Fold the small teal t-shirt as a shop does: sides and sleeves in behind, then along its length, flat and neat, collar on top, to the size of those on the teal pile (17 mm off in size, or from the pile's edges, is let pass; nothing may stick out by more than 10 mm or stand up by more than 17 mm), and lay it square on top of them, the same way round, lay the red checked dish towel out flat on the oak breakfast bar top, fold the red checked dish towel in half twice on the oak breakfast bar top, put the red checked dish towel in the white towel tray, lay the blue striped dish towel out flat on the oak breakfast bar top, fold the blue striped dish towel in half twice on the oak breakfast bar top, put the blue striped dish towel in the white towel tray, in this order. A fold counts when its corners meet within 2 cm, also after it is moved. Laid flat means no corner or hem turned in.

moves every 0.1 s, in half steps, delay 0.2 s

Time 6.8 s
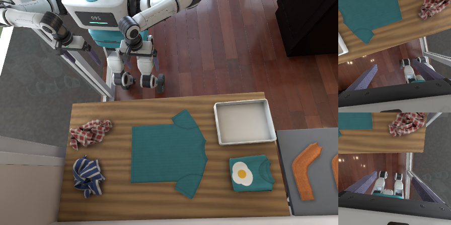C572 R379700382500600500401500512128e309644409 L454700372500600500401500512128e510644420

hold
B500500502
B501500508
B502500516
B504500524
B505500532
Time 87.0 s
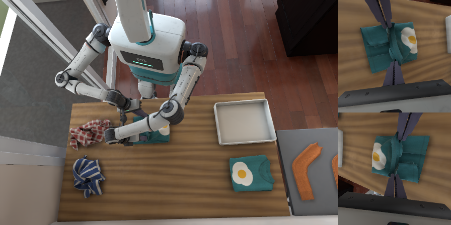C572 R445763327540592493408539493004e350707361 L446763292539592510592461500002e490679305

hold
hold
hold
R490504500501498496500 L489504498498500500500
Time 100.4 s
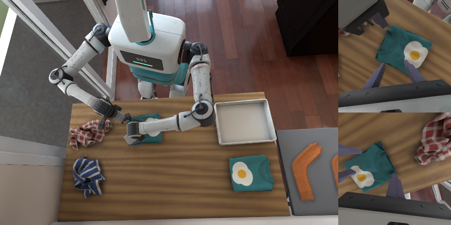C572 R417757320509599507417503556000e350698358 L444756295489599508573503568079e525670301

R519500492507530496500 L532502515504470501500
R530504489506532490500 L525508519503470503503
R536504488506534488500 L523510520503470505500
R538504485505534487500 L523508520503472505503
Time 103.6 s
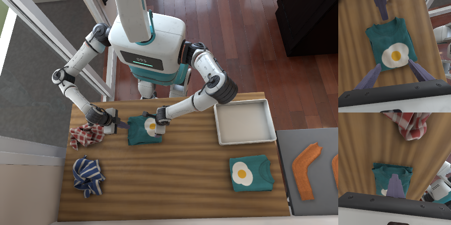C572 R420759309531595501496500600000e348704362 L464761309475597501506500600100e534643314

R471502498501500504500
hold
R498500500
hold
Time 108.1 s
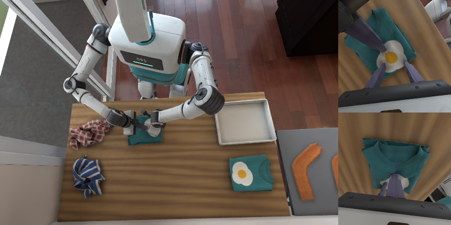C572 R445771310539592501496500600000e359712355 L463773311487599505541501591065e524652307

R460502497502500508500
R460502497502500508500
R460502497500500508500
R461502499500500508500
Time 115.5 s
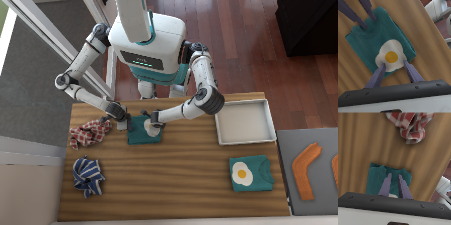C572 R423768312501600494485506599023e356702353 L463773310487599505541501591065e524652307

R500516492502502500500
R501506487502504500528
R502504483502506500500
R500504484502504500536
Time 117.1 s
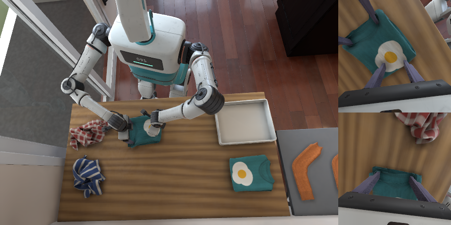C572 R423773302501600499490501599106e363703349 L463773310487599505541501591065e524652307

R499474496 L504476501
R497468497 L502468500
R498466500 L498466500502500498515
R493462506500502490500 L498468500500506498500
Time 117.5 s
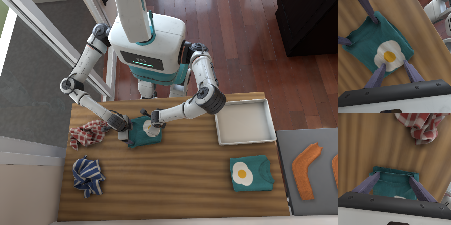C572 R423770302501600498490502599107e363702349 L463770311487599505541500591065e526651308

R486460509502504481503 L498470498497512497530
R482460510503506479503 L496470501499512496500
R484462512505504478500 L498472500499512496517
R484462512505504476500 L498472498497514497500
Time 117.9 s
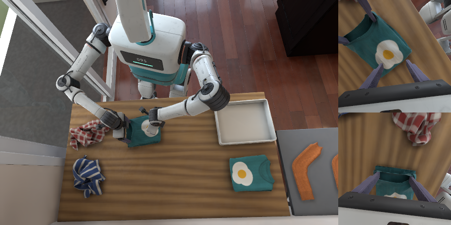C572 R421760303510600498492502600107e356699353 L463762311490599505546500589095e528647310

R484464512503504479500 L498476498497514497500
R489478507503502487500 L498486500499508496500
L500496500
hold
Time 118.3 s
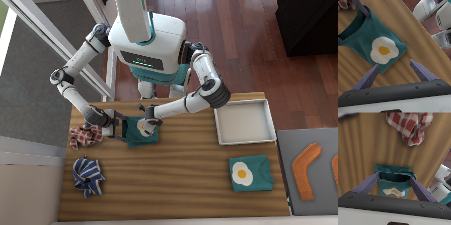C572 R418753306525597500496501600110e350699359 L462757310492600505554500584110e528645312

hold
R500500502
hold
hold
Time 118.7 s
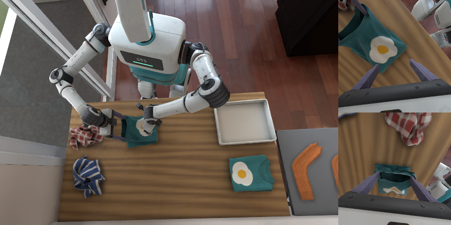C572 R418752306526596501496500600110e349699359 L462756310493600505554500584110e528645312

hold
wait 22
L523492495500506500500e531504501
L547484490498514498500e564518502
L556482485498516498500e578532501
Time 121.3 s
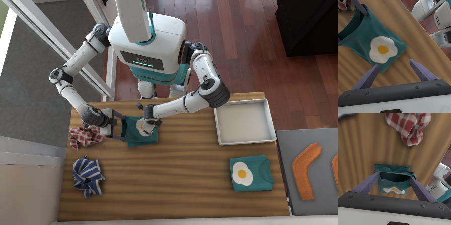C572 R418752306526596501496500600110e349699359 L463756310493600505555500584110e531645312

R502498500 L556484485499516496500e580538503
R516486500 L554482486497516497500e575542506
R531474503 L554482486497516497500e570542511
R538468506 L556484485497516497500
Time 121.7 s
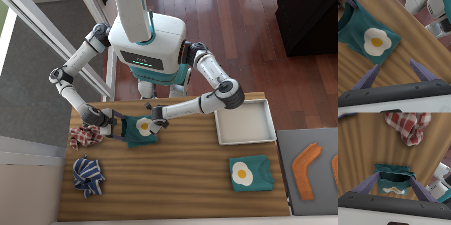C572 R418752306526596501496500600110e350698358 L475752307495600504565500576110e548654312

R538470506500498498500 L556484485499516496500
R538470506 L554482486499516496500
R540468505e520478481 L554482486498516498500e551522528
R540468505502498498500 L555484488498516498500e553530527
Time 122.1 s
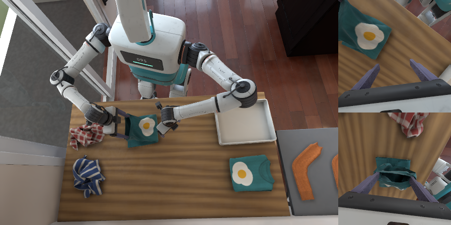C572 R426745307527596501495500600110e354696354 L488748304498600503574500567110e561658317

R540470503 L554484486497516497500e545524527
R538470504 L554482486497516497500
R538468504500498498500 L550482487497514497500
R540468505 L531490493
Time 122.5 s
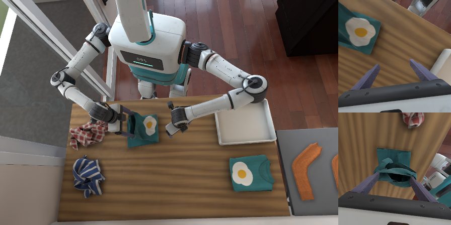C572 R435738308528596502494500600110e359691350 L500744301499600501582500557110e572664324

R538470506 L510498498500502498500
R538470504500498498500
R538470504
R540468505 L500500500
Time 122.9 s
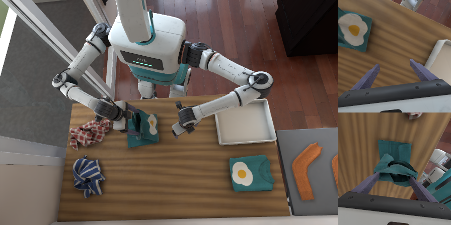C572 R444731309529596502493500600110e365688346 L505742299500600500585500553110e575665326

R540468505502500498500
R538470504502498498500
R538470504500498498503
R540468505
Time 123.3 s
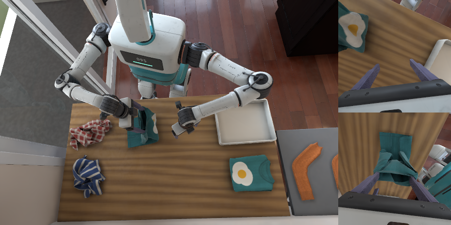C572 R452725310530595503492499600110e370685343 L505742299500600500585500553110e574665326

R538472506500498498500
R536490504
R533508503499500496500
R532516505
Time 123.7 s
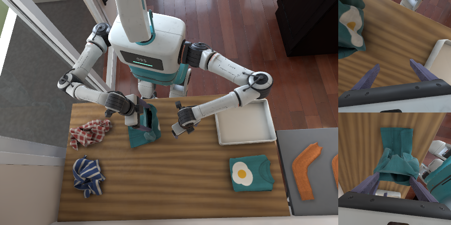C572 R460718311530595503491500600112e377680340 L505742299500600500585500553110e574665326

R530518508502498498500
R532516507501498496500
R532516505
R532516505500498498500
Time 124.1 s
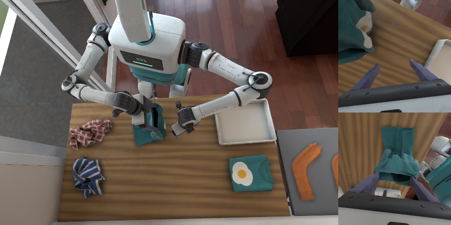C572 R468721312532595504490500600112e381682338 L505742299500600500585500553110e574665326

R530516504500498498500
R519510502
R506502501
hold
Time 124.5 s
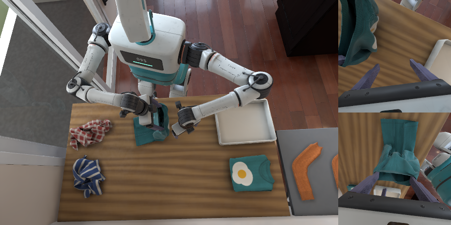C572 R475725313534594504489500599112e386684337 L505742299500600500585500553110e574665326

hold
hold
hold
hold
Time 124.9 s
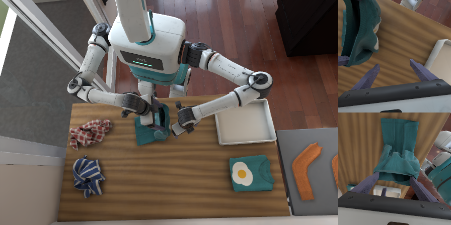C572 R476725313534594504489500599112e386684337 L505742299500600500585500553110e574665326

hold
R494488499 L502502500498516500500
R487476499500500502500 L502502502496530499500
R485472497499500504500 L503502503496534499500
R485472497499500504500 L503504503496536499500
R487472497501500504500 L503504505494536499500
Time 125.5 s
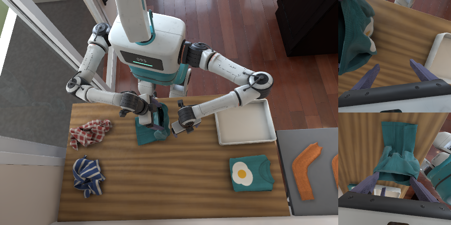C572 R474722313533594504489500599112e385682337 L506742299501600498592500540110e575665327

R485472499501498504500 L503504503494536499500
R487472499499498504500 L503502503496534501500e508502510
R485472497 L503502503496534501500
R487472499498500502500 L505504503494536499500
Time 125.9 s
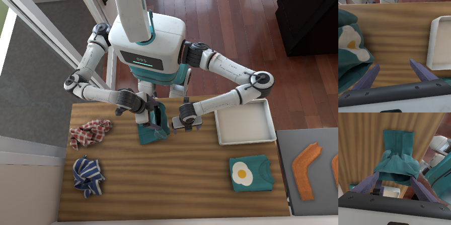C572 R471716312530595504488500599112e385678338 L506743300500600494599501513110e577667328

R485472497499500504500 L503504503494536499500
R487472497 L503502503496534499500
R487472499501500504500 L503502503496534499500
R485472499501500504500 L505504503496534499500
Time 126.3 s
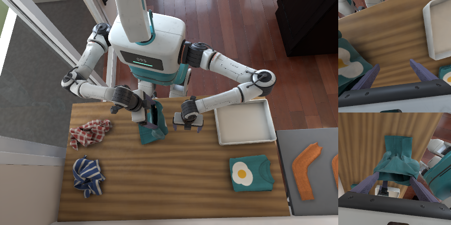C572 R467709312528596503488500599112e385674338 L507744301498599490599501486110e580669331

R487472499499498504500 L505504503496534501500
R487472497499498504500e498470509 L502504502497534503500
R485472497e496460511 L502506502495534503500
R485472497499500504500 L502506502495534505500
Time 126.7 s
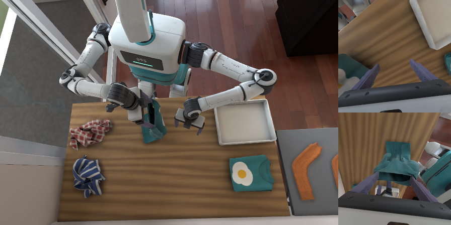C572 R465703312525597503487500599112e386669339 L508745302494599488592500460110e582672333

R485472497 L502506502497532505500
R487472499501500504500e500470510 L504506499497532505500
R487472497501500504500e499462515 L502506500497534505500
R487472499e501468512 L502504500497534505500
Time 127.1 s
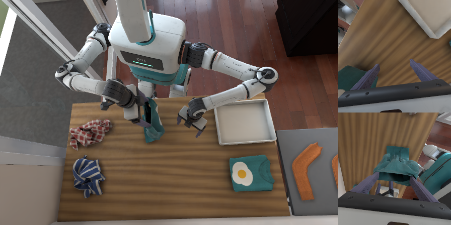C572 R461697311522597503487500599112e385662341 L508746302488598487578501438110e586676338

R485472499498498502500e501470512 L502506500497534505500
R485472497499498504500e502464516 L502506500497534505500
R487472497499500504500 L504506501497532505500
R487472497499500504500 L504506501497532505500
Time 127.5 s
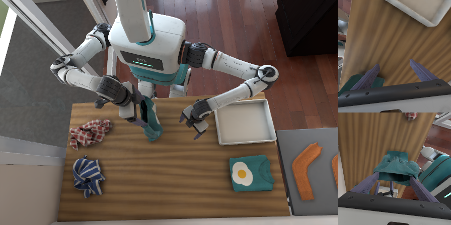C572 R458690310519598503486500599112e386653345 L509747302480597489556503417110e589681343

R485474499e505472513 L504506499497534505500
R485474499501500504500e504468518 L502504500497534505500
R485472497499500504500e507472515 L502504502495534503500
R487472499e507474515 L502506502495532505500
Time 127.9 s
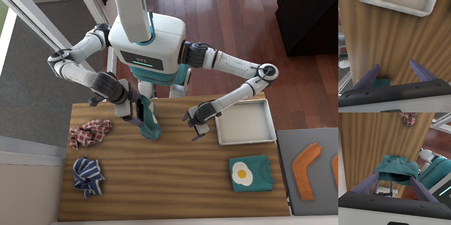C572 R455684310517599502486500599112e386649347 L510749302474596492536502407110e591683346

R487474499498500502500e508472517 L502506500497530505500
R491482498500500502500e507480511 L502502500498520502500
hold
hold
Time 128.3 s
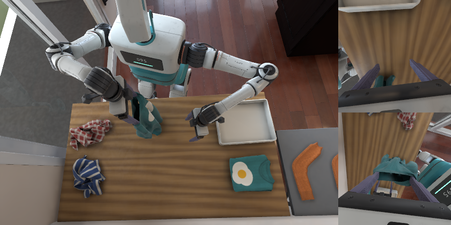C572 R452679310515599502486500599112e388642350 L510750302470595496513500401110e592685348

hold
hold
R500498500 L500498500
R500486500e500486500 L500486500e500486500
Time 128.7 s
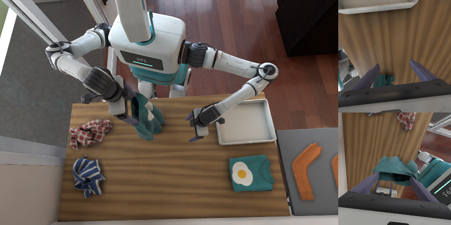C572 R452678310514599502486500599112e388642351 L510750302469595496512500401110e592685348

R500468500e500468500 L500470500e500468500
R500456502e502456500 L500456500e500458500
R500450502e504454501 L500450500e500458500
R500452500e504456501 L500452500e500458500
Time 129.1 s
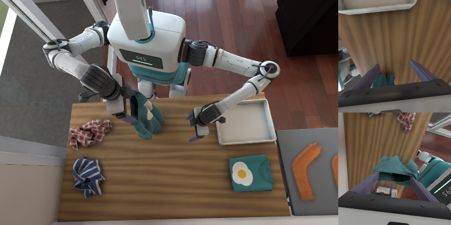C572 R452673310514599502486500599112e388638351 L510745302470595496512500401110e592682348

R500456500e502458500 L500458500e500460500
R500462500e500462500 L500464500e500460500
R500474500e493466497 L500476500e500462500
hold
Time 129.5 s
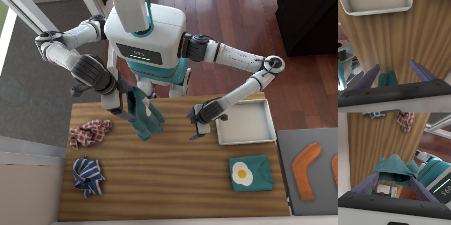C572 R452663310514599502486500599112e389628351 L510734302470595497512500401110e592672348

hold
L500500500
hold
hold
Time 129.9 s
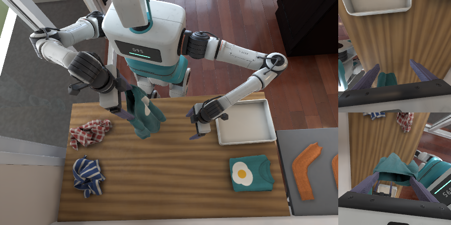C572 R452661310514599502486500599112e388624351 L510733302470595497512500401110e592667348

hold
hold
hold
hold
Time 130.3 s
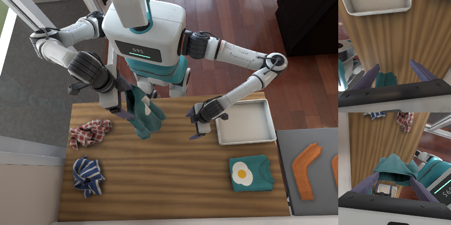C572 R452661310514599502486500599112e388624351 L510732302470595496512500401110e592667348

hold
hold
hold
hold
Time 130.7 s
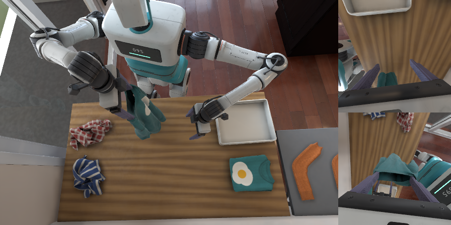C572 R452661310514599502486500599112e388624351 L510732302470595496512500401110e592667348

hold
hold
hold
hold
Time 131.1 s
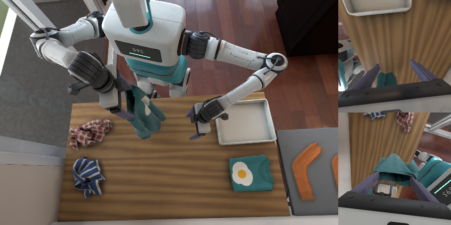C572 R452661310514599502486500599112e388624351 L510732302470595496512500401110e592667348

hold
hold
hold
hold
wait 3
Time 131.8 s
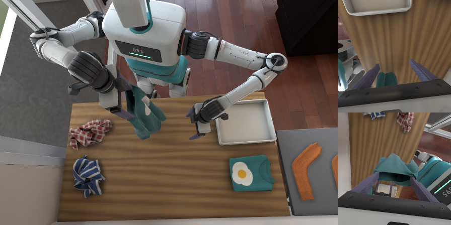C572 R452661310514599502486500599112e388624351 L510732302470595496512500401110e592667348

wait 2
B500500503
B500500514
B500500530
R504500499 L502500502 B500500546
L504500501 B500500557
